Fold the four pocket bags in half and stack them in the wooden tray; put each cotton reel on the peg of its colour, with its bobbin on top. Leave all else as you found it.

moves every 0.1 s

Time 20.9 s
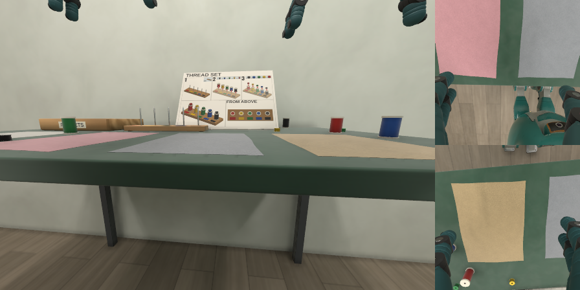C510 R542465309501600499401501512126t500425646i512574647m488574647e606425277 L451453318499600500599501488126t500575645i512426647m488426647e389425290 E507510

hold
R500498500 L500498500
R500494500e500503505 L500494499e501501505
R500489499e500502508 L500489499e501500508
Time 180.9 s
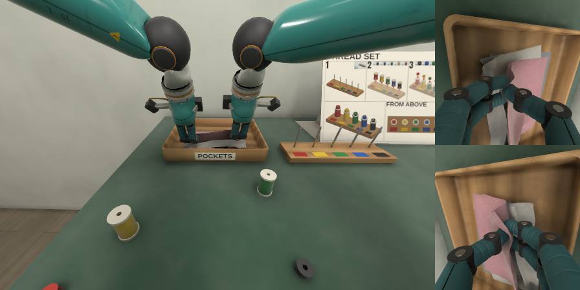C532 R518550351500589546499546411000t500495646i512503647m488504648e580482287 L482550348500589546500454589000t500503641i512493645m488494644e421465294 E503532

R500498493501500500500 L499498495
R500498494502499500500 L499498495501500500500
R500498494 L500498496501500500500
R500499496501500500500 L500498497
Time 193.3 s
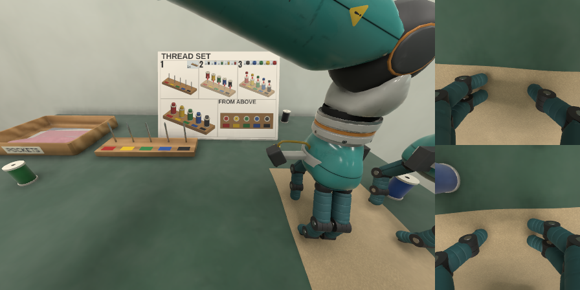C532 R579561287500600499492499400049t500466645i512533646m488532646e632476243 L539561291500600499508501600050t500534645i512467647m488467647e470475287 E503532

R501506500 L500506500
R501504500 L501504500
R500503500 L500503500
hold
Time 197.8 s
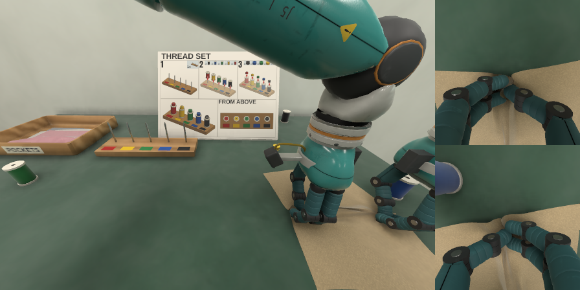C532 R579563288500600499492499400000t500496642i512505644m488505644e632477244 L539563292500600499508501600000t500504642i512493645m488492645e470476287 E503532

R500496500t500486504i500512503m500512503
R500496500t500487504i500510503m500510503 Lm500515493
R500495500t500483503i500514502m500514502
R500494500t500494501i500505501m500505501 L500500500
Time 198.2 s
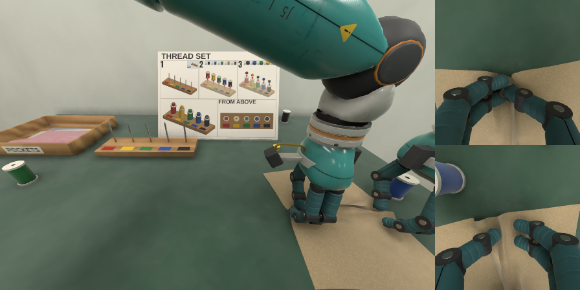C532 R580561288500600499492499400019t500481646i512517647m488517647e632476243 L539563292500600499508501600000t500504642i512493645m488493645e470476287 E503532

R499493502t500492500i500508500m500508500 L500499500
R499493503t500498500i500503500m500503500 L500497500
R498495507t500493500i500507500m500507500 L500495500
R497496509t500497500i500503500m500503500 L500494500i500515493
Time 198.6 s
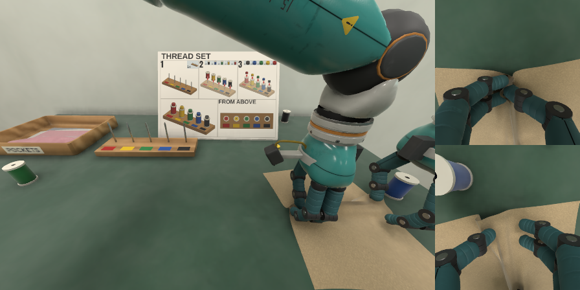C532 R579558291500600499492499400031t500475646i512523647m488523647e632475244 L539561292500600499508501600000t500504642i512493645m488493645e470475287 E503532

R497498507t500493500i500507500m500507500 L500493500
Rt500497500i500503500m500503500 L501493500
Rt500493500i500507500m500507500 L501493500
L500493500
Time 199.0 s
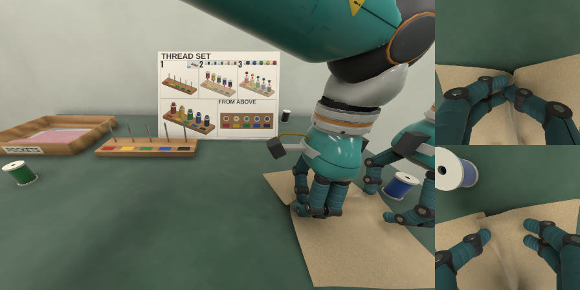C532 R578558292500600499492499400042t500469646i512529647m488529647e631475245 L539558292500600499508501600000t500504642i512494645m488493645e470474287 E503532

L499493500
L500495500
L500496500
L500497500
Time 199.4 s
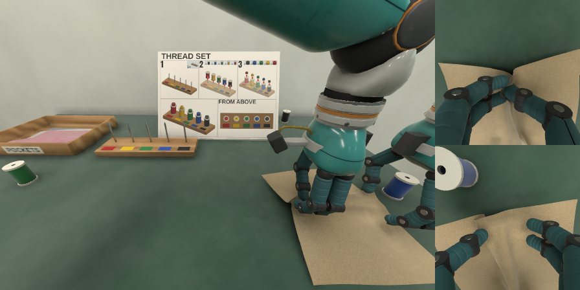C532 R578558292500600499492499400048t500467646i512532647m488532647e631475245 L539556292500600499508501600000t500504642i512494645m488493645e469472287 E503532

hold
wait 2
R500499501
R499498503t500501500
R498497506500499500500
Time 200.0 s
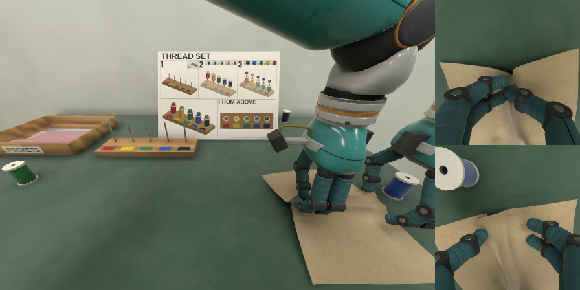C532 R578557292500600499492499400048t500467646i512532647m488532647e631475246 L539556292500600499508501600000t500504642i512494645m488493645e469472287 E503532

R498497508500497500500
R498499509500493500500
R498501508499489499500i500499500m500499500
R498502507499488499500
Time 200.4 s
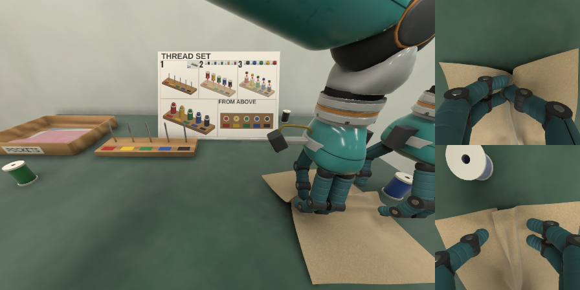C532 R577557296500600498501498400047t500467646i512532647m488532647e629476248 L539556292500600499508501600000t500504642i512494645m488493645e469472287 E503532

R497503506499488500500
R499505504500493500500
R500506502
R500507501
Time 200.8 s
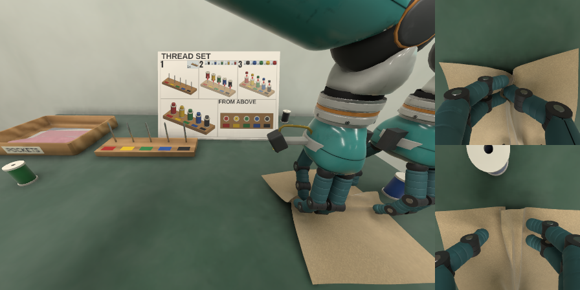C532 R577559297501600497512497401046t500467646i512531647m488531647e628477250 L539556292500600499508501600000t500504642i512494645m488493645e469472287 E503532

R500508500
R500508500
R500507500
R500505500
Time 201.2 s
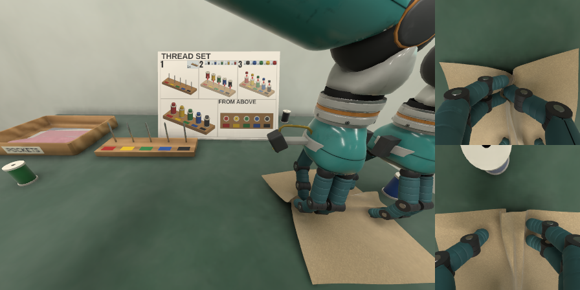C532 R577562298501600498512497401046t500467646i512531647m488531647e627479251 L539556292500600499508501600000t500504642i512494645m488493645e469472287 E503532

R500503500t500501500i500499500m500499500
Rt500505499i500496499m500496499
R500502499t500510498i500492498m500492498
R500501498t500519494i500485496m500485496
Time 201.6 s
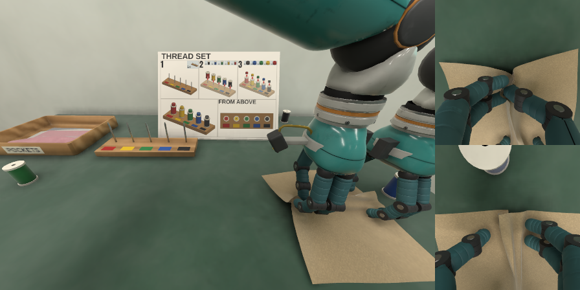C532 R577563298501600498512498401040t500471645i512529646m488528646e627480251 L539556292500600499508501600000t500504642i512494645m488493645e469472287 E503532

R500501498t500525491i500479494m500480494
Ri500483495m500483495
R500500499t500509498i500490498m500490498
Rt500499503i500498502m500497502
